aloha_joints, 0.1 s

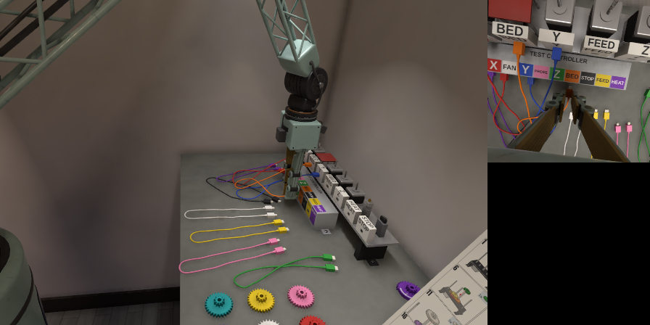R joints 19 45 101 -1 34 28, 785 -258 56, 1 -1 -100, -71 -70 0, 15. Torso joints 166. Base. Camera -18 -588 573, 75 48 -45, 56 -82 8
[0.326, 0.792, 1.755, -0.016, 0.586, 0.484, 0.08, 0.166, 0.000, 0.000, 0.000]

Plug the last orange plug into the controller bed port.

[0.329, 0.805, 1.748, -0.017, 0.575, 0.479, 0.00, 0.166, 0.000, 0.000, 0.000]
